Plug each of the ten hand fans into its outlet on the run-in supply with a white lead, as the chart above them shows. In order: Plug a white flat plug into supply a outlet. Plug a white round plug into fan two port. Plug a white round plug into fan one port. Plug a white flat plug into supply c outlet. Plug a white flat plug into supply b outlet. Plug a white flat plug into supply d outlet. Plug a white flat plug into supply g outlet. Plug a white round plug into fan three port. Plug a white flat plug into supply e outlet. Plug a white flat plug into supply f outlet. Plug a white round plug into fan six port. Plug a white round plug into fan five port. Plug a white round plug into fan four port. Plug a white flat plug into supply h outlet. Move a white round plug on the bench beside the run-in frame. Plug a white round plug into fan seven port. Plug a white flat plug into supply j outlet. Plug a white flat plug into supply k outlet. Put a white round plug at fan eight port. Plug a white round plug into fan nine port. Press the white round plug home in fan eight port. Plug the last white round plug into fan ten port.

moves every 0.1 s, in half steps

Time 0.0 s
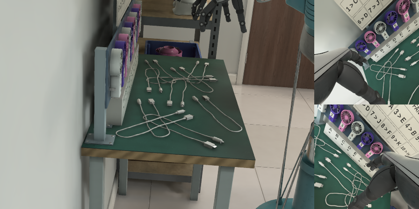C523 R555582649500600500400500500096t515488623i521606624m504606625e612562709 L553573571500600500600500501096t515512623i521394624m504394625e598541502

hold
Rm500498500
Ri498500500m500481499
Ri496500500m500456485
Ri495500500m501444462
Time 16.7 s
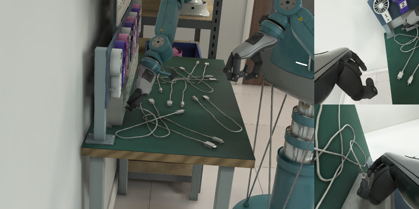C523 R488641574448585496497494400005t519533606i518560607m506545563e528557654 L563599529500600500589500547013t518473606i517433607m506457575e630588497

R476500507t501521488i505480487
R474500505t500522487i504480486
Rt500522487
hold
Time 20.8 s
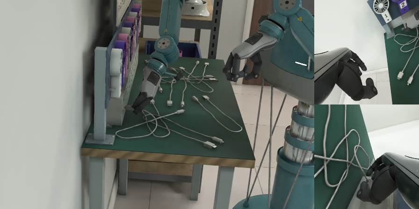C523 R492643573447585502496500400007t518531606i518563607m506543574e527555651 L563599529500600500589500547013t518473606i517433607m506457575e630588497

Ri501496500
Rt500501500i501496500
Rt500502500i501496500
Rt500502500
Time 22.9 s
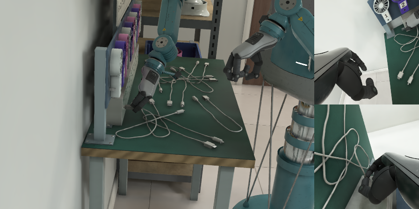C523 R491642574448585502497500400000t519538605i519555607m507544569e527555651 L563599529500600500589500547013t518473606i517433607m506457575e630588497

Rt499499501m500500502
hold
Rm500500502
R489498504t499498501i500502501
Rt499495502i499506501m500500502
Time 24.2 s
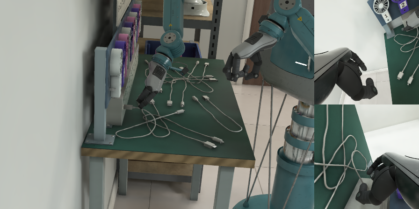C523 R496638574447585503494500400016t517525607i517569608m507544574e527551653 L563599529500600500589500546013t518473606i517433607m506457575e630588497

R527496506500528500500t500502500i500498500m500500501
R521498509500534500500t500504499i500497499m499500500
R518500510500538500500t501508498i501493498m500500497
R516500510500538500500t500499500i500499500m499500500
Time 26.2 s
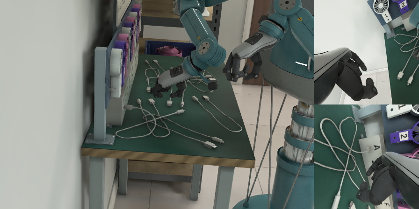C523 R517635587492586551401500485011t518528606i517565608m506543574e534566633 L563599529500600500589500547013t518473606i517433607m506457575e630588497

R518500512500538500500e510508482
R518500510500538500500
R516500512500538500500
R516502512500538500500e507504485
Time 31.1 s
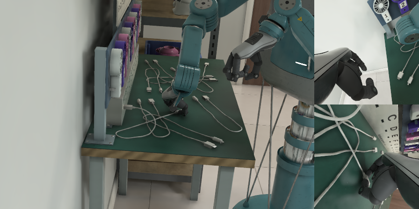C523 R530652594540586533436500577000t518535606i518557607m506543571e544574619 L563599529500600500589500547013t518473606i517433607m506457575e630588497

R500474500500498500500t502520487i504481487m500500497
R498468500500492500500t502516490i503484490m500500497
R496472499500482500500t501512493i502488493m500500497
R494480499500470500500t501509495i501490495m500500497e487476503
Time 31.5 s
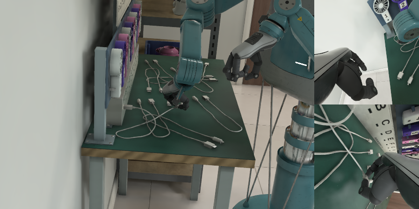C523 R529646593537586535431501572000t518536606i519557608m506543567e541570621 L563599529500600500589500547013t518473606i517433607m506457575e630588497

R492488498502464500500m500500497e489478504
R492490498500462500500m500500497e489480506
R492492498500460498500
R492490498500460500500
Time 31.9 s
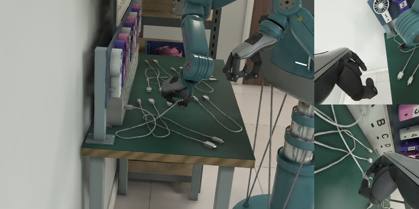C523 R528644594528586543416500554000t518535606i518557608m506543564e538565623 L563599529500600500589500547013t518473606i517433607m506457575e630588497

R492490500500462500500i502490494m500501499
R492490500500464500500
R492490500500462500500
R492490500500462500500
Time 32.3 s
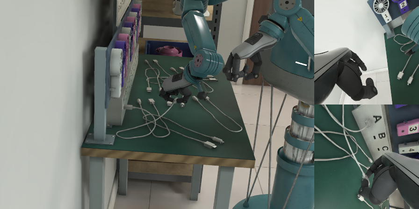C523 R525641594512586550403500524000t518535606i518557608m506544563e536562625 L563599529500600500589500547013t518473606i517433607m506457575e630588497

R492490498500462500500
R490488498500462500500e487470513
R488486497500462500500
R486482497500462500500
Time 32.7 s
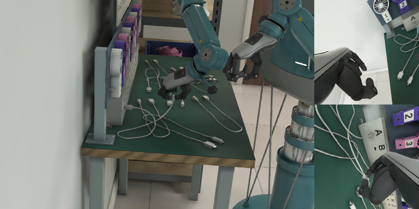C523 R522639593498586552400500495000t518535606i518557608m506544563e533556628 L563599529500600500589500547013t518473606i517433607m506457575e630588497

R484480497500460500500e484484533
R482480496500460500500e486486538
R482480496500462500500t501511494i503489493m500501500
R481478494500462500500t501510494
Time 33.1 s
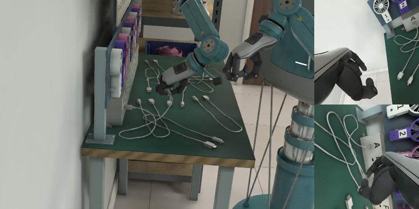C523 R518634592483586549406500467000t518536606i520557608m506545563e530552635 L562599529500600500589500546013t518473606i517433607m506457575e630588497

R479478491500462500500t501509495i501490494
R478476489500462498500t502511494i496490493
R478478487500462498500t503510495i495491494m500500499
R477478485498462500500t503508496i497491494e492480535
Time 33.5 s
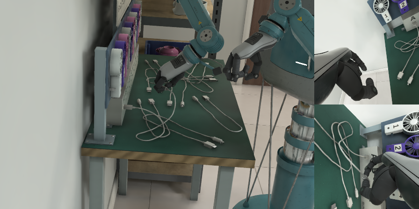C523 R513630590470586542419501441000t516536606i522556608m506545563e528546641 L563599529500600500589500547013t518473606i517433607m506457575e630588497

R478478481498462500500e491486539
R476480478500462500500t503510495e495488534
R475482474500462500500t502513493i502489493m500500501e496484526
R475484472500464500500t502512493e498480518
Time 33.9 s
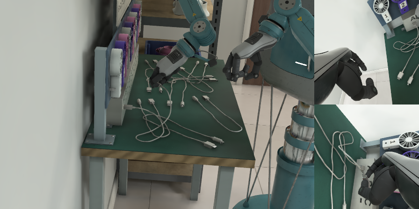C523 R508626585461586534436501423001t518535606i519556607m506545562e527542648 L562599529500600500589500546013t518473606i517433607m506457575e630588497

R478488471500464500500t502513493e498488518
R477488466498464500500m500500499e499500524
R477488464498462500500m500500499e498502518
R475488464498462500500t502515492i503487492
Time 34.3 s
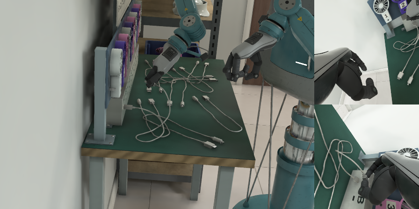C523 R503623577452586520462500407001t518535606i519556607m506545562e526541651 L563599529500600500589500547013t518473606i517433607m506457575e630588497

R473486463500462500500t502517490i503485490
R473482465500462500500t502519488i504483488m500500501
R472482471498466500500t502521486i504482486
R468484479498474500500t503522486i505481486e501490496
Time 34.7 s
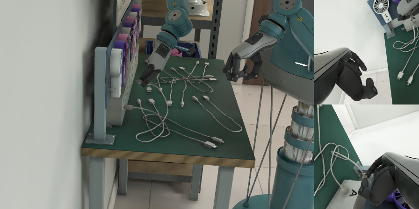C523 R497619569449586506488500401001t518535606i519556607m506545563e526537651 L563599529500600500589500547013t518473606i517433607m506457575e629588497

R468490487500484500500t503523485i505480485e501496496
R473494494
R482498500498498500500
Rt502520488i504482488m500500499
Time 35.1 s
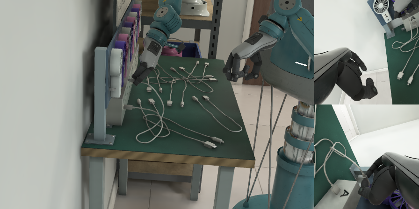C523 R491618567449586502496500400001t518535607i519557608m506545563e527537650 L563599529500600500589500547013t518473606i517433607m506457575e630588497

R496500501500500500500t502516491i503486491m500501498
Rt501512494i502489494
R500500500t501511494
Rm500499501
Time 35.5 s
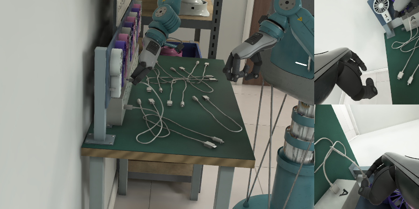C523 R491618567449586502496500400001t518535607i518557608m506546561e527537650 L563599529500600500589500547013t518473606i517433607m506457575e630588497

hold
R502502500
R502504500
hold
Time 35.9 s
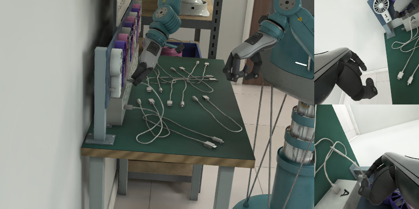C523 R491618568449586502496500400001t518535607i519556608m506545562e527537650 L563599529500600500589500547013t518473606i517433607m506457575e630588497

hold
hold
R498500502502492492500e501486494
R492500500501486484500e504474482
R488496499499490487500t501513493i502488493e503478484
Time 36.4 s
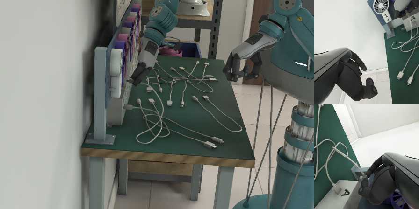C523 R490619568454589500501501400001t518535607i519556608m506545562e527534649 L563599529500600500589500547013t518473606i517433607m506457575e630588497

R490496500t501511494i502489493e501492494
R494500501e500502500
R494500499e500506502
R494500499i495491494e500506502
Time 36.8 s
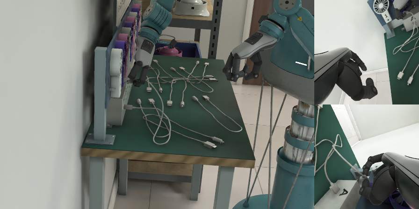C523 R489618567455589499503500400000t516536606i526554607m506545562e527534648 L563599529500600500589500547013t518473606i517433607m506457575e630588497

R491500502e500502502
R489500504e500502502
R481498504t504512494i503487491e500502500
Rt503515493i504485490e500502500
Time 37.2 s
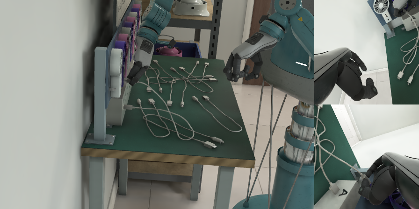C523 R488618567456590499503500400000t519536606i518557608m506545562e527535648 L563599529500600500588500547013t518473606i517433607m506457575e630588497

R487498505t502517491i504483488
Rt501518490i505481486
Rt501520488i505479484
Rt500521487i505479483
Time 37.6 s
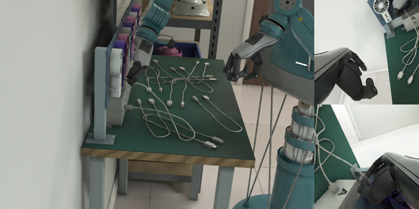C523 R488618567456590499503500400000t520536606i518557608m506545562e527535648 L563599529500600500589500547013t518473606i517433607m506457575e630588497

hold
hold
R495500505
R501500506501504496500e498506508
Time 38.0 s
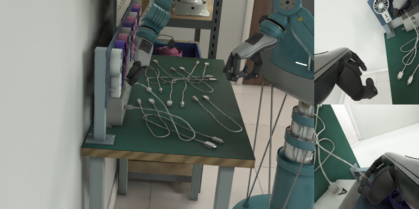C523 R488618567455589499503500400000t520537606i519557608m506545562e527535649 L563599529500600500589500547013t518473606i517433607m506457575e630588497

R503504507500506490500e498512510
R503508505499508487500
R503506503500506490500t500517490i504481485e499512504
Rt499513494i503484489m500501499
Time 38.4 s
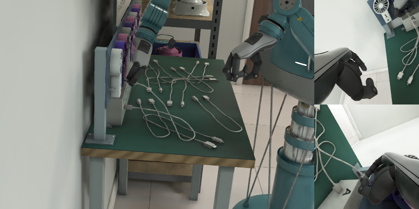C523 R488619568462592501498500400000t519537606i519557608m506545562e527538650 L562599529500600500589500546013t518473606i517433607m506457575e630588497

Rt499508496i503488492
hold
Rm500499501
hold
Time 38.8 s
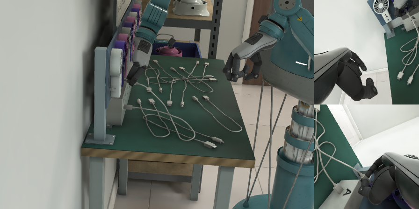C523 R488619568462593501498500400000t518536606i518557608m506546561e527538650 L563599529500600500589500547013t518473606i517433607m506457575e630588497

hold
R498498500
hold
hold
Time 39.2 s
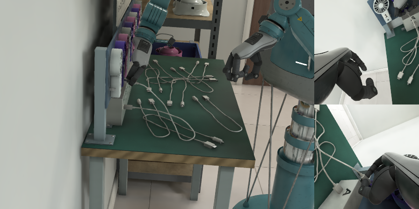C523 R488619568462593501498500400000t518536606i518557608m506545562e527538650 L563599529500600500589500547013t518473606i517433607m506457575e630588497

hold
R504502499500502500500
R507502497500506500500e499510506
R507502497500506500500e498516508
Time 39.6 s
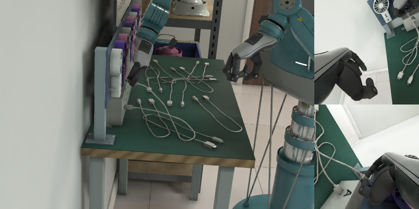C523 R489619568462593502496500400000t518536606i518557608m506545562e526539651 L563599529500600500589500547013t518473606i517433607m506457575e630588497

R505502497500506500500e499516506
Re501504504
hold
hold
R500500500
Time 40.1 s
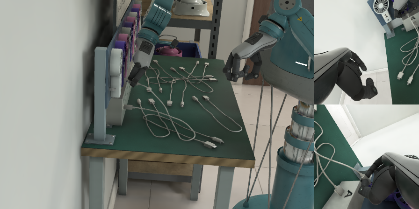C523 R490619568462593503494500400000t518536606i518557608m506545562e526540651 L563599529500600500589500547013t518473606i517433607m506457575e630588497

Rt499508497i503488491
R498500500498502500500
R496502499
R494502501
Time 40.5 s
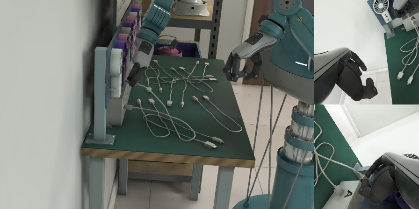C523 R489620568463593502493500400000t518536606i518557608m506545562e526541651 L563599529500600500589500547013t518473606i517433607m506457575e630588497

R492500500
R494500501
R494498499
R496494499
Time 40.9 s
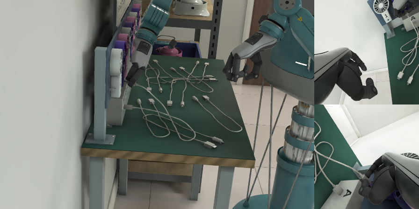C523 R488620568463593502493500400000t518536607i519556608m506545562e526541651 L563599529500600500589500547013t518473606i517433607m506457575e630588497

R494488501t500510496i503487491
R493490503t500512494i503485489
R489494504t501515492i504483487
R485498503t501517490i504482486
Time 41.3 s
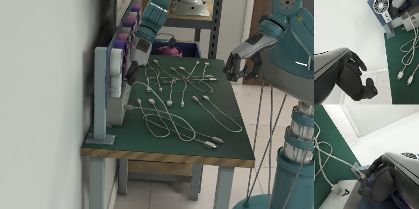C523 R487618568463593502493500400000t519535607i519556608m506545562e526540651 L563599529500600500589500547013t518473606i517433607m506457575e630588497

R483498504t501520488i504480484
R485498505t501522486i505479482
hold
Ri505479483
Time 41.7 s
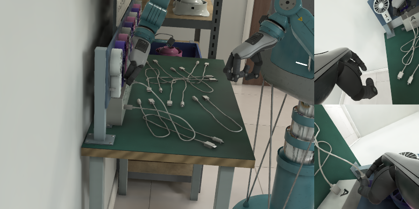C523 R487618567463593502494500400000t519536607i519556607m506545562e526540650 L563599529500600500589500547013t518473606i517433607m506457575e630588497

hold
Rt500517491i504483488
R493498503t499506497i501494496
R498500502t500499500i500501500
R498500500t500498500
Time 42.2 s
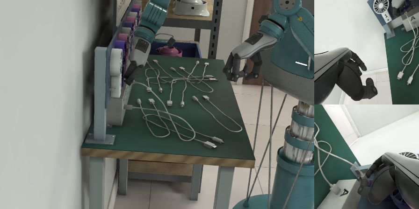C523 R487618567462593502493500400001t520535607i519557607m506545562e526540650 L563599529500600500589500546013t518473606i517433607m506457575e630588497

R498500500500502500500t500498500i500502500
Rt500497501i500502500
Rt499495501i499506500m500499502
Rt498495501m500499506
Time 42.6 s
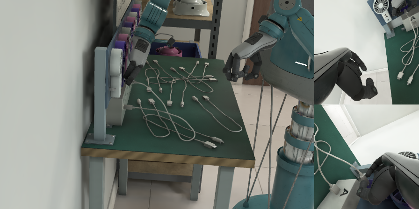C523 R486618567463593503492500400007t519530608i518561607m506544563e526540650 L563599529500600500589500547013t518473606i517433607m506457575e630588497

Rt498498499m500499508
R502500500m500499507
R510502500500498500500t500501498m500500506
R518504500500496500500t500501499
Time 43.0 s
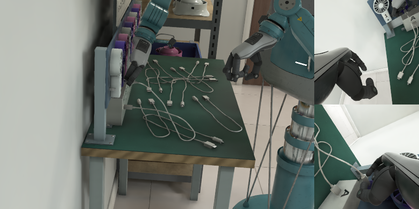C523 R488619567462593502493500400009t518530606i518564607m506543572e526540651 L563599529500600500589500547013t518473606i517433607m506457575e630588497

R523504499500496500500
R521504498500496500500m500500501
R513502497m500500501
hold
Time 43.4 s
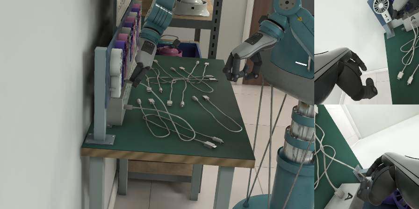C523 R491619567462593501495500400008t518530606i518564607m506543574e526541652 L563599529500600500589500547013t518473606i517433607m506457575e630588497

R502500500
Rt500503500i500498500
R500500500t500505500i501495500
hold
